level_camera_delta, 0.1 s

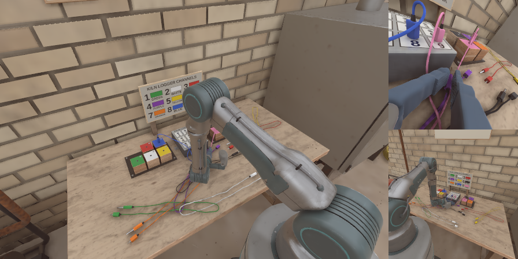R 60 739 702, 22 37 90, 98 -12 -19, 10. Base. Camera 760, -2 64 77, 100 3 0

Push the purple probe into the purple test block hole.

R503488502500501499490 B500500500
